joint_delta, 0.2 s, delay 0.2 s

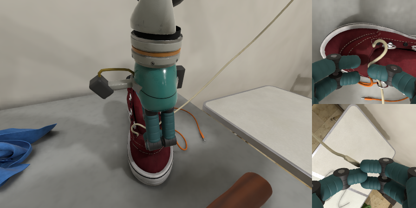R joints 85 95 -46 107 84 -96 65, 471 -431 1193, 45 -23 -86, 72 -47 50, 0, tips 0 -5 129, 12 3 130, -12 3 130. L joints 108 23 -101 99 87 -64 -76, 397 -53 878, 17 2 -99, 98 8 17, 8, tips 0 13 129, 12 -12 130, -12 -12 131. Torso joints 481. Base. Head -12 30. Camera 197 -19 1061, 85 -18 -50, -21 -98 0

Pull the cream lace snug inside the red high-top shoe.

R511500505455504485455500t500503498i500498499m500497498 Lt500501500i500500500m500500500 B500500500
